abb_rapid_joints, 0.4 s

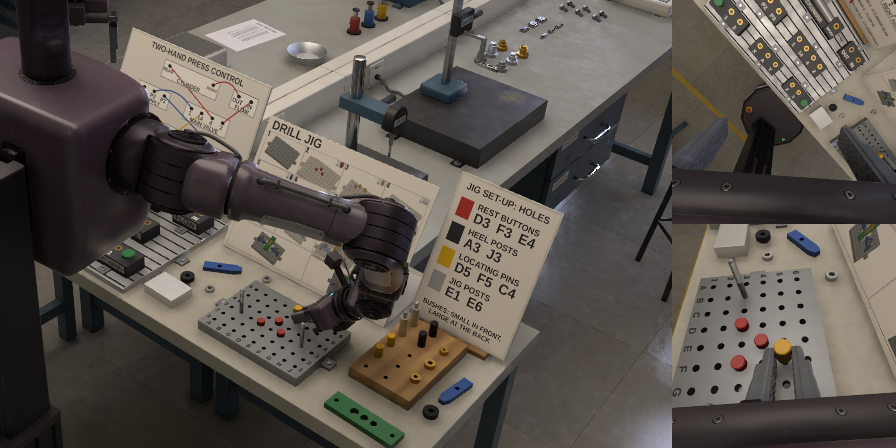R joints 69 67 -119 87 -17 38 -148, 411 -250 48, 7 77 -64, 100 -9 0, 15. L joints 166 49 -136 124 -83 46 -172, 367 249 454, 0 0 -100, 64 -77 0, 110. Torso joints 874. Base. Camera -858 -992 1274, 73 39 -57, 52 -85 8
T_ROB_R: MoveAbsJ [68.5,66.6,-118.7,87.2,-16.6,38.5,-147.6], vmax, fine, tool0;
T_ROB_R: g_MoveTo 14.5;
T_ROB_L: MoveAbsJ [166.0,48.6,-136.1,123.5,-83.3,45.7,-172.3], vmax, fine, tool0;
T_ROB_L: g_MoveTo 110.0;
Set_torso [873.9];
Set_base [0.0,0.0,0.0];

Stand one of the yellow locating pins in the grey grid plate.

T_ROB_R: MoveAbsJ [67.0,65.5,-118.6,85.6,-15.3,38.8,-147.6], vmax, fine, tool0;
T_ROB_R: g_MoveTo 7.9;
Set_base [-0.2,0.0,0.0];
